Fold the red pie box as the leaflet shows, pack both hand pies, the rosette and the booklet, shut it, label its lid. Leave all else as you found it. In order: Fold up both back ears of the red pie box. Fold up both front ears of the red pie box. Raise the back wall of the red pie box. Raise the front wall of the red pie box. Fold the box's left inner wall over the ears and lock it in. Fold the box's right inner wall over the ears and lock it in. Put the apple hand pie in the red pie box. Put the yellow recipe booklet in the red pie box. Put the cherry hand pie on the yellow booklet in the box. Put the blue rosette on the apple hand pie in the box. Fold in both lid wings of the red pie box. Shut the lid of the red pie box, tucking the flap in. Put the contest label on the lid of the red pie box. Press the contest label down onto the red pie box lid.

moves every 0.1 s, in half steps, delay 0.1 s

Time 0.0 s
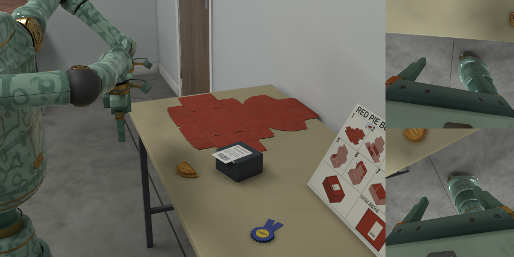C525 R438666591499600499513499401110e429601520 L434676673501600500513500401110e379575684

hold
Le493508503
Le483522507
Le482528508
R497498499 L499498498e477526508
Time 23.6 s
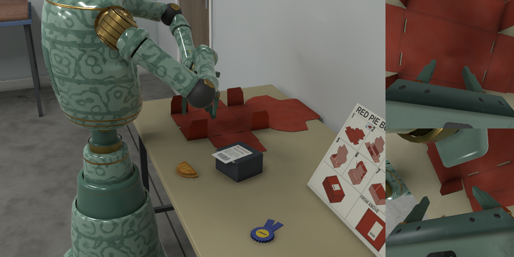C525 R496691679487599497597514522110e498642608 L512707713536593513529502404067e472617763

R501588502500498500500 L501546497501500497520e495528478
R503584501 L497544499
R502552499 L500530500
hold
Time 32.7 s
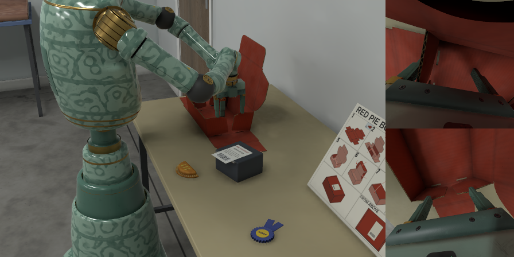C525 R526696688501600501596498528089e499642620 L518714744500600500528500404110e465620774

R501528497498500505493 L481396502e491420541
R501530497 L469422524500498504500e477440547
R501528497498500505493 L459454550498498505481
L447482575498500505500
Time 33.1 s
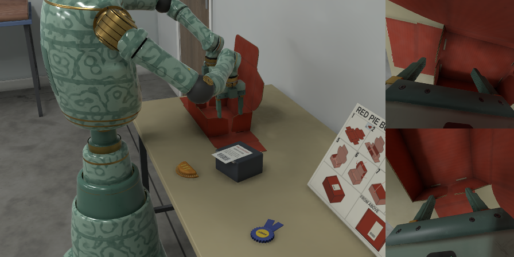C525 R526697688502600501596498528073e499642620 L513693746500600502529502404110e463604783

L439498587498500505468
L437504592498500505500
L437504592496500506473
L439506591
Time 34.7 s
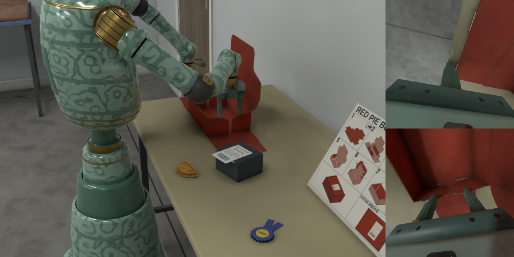C525 R526697688501600501596499528065e498643620 L483716793494600499528500404000e435613804

L504504489
L505500481
R502522499 L506500482
L505498491
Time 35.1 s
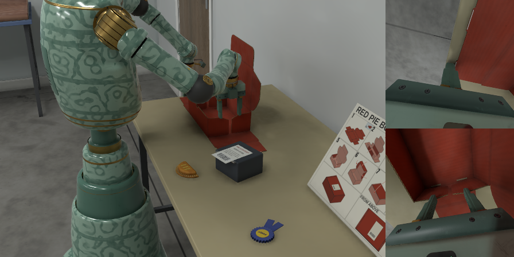C525 R526697688501600501596499528065e498643620 L483716791494600499528501404000e435613804

L507488491
L509474490
L510462487
L512454482
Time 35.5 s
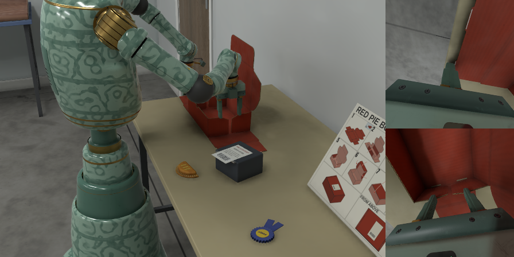C525 R526697688501600501596499528065e498643620 L483713791493600500528501404000e434611805

L515454474
L517456469
L518460462
L520466456
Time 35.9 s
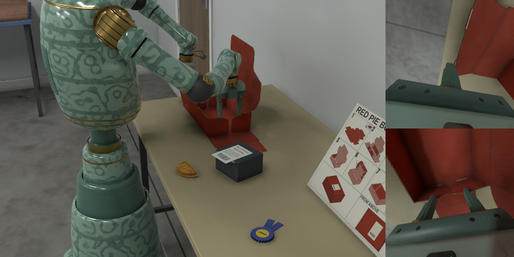C525 R526697688501600501596499528065e498643620 L484703788493600500528502404000e433606806

L522472454e519482494
L519480459
L504490509501502491500
L487502560503500486500
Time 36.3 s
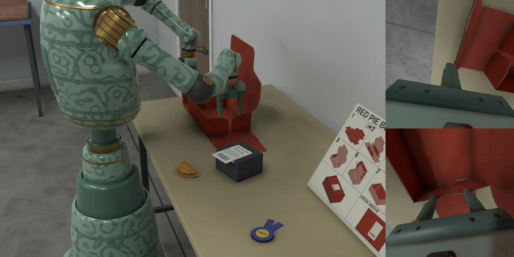C525 R526697688501600501596499528065e498642620 L487697779493600499528501404000e436602805

L482532569
L486562549500500496500
L497580523
L502580506500500500500
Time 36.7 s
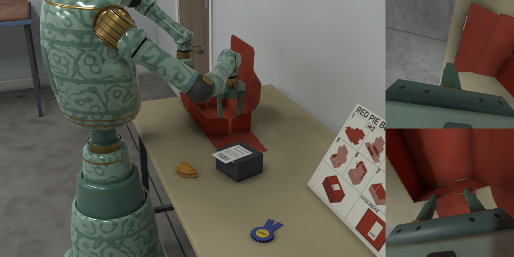C525 R526697688501600501596499528065e498643620 L484703791500600500528500404000e429605808

L505548491
L508508483
L510482483
L508472483
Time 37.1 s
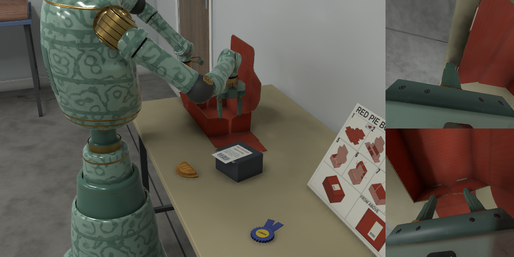C525 R526697688501600501596499528065e498643620 L484713790500600500528500404000e432611806

L509464481498500505500e512474502
L510458478498500510500e517474499
L513456475497500512500
L513456470497500512500
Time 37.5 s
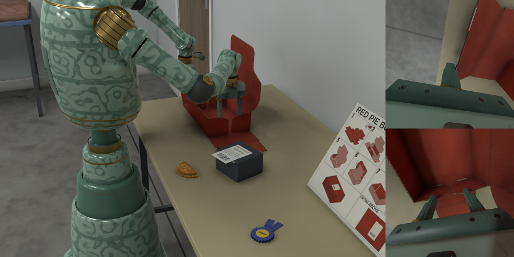C525 R526697688501600501596499528065e499643620 L485705786497600500528500404000e433606806

L515452470495500513500
L516448467494500516510
L517450462494500518500
L517452458496500517517
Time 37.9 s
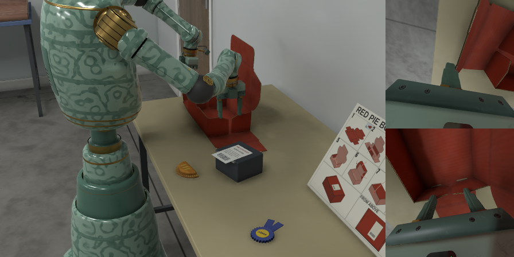C525 R526697688501600501596499528065e499643620 L487695780488599496528500404003e438602805

L518454451496500515500
L522458445495500513520
L523466442497500512500
L524476440496500511520
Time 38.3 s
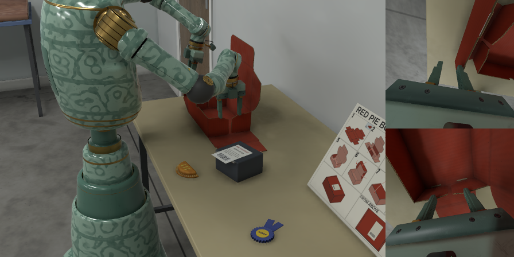C525 R526697688501600501596499528065e499643620 L490685770477597493528500404039e445597801

L525490431496500511500
L527504425497500508521
L527520425499500507500
L524528433498500505500
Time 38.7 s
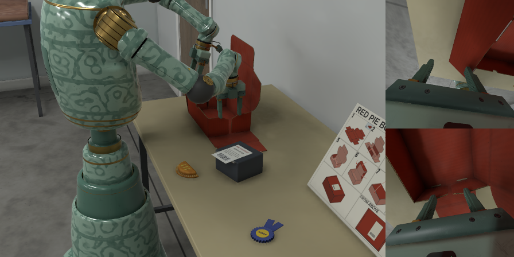C525 R526697688501600501596499528066e499643620 L494682755470595491528500404080e456597792

L515522459
L507510486499500503500
hold
hold
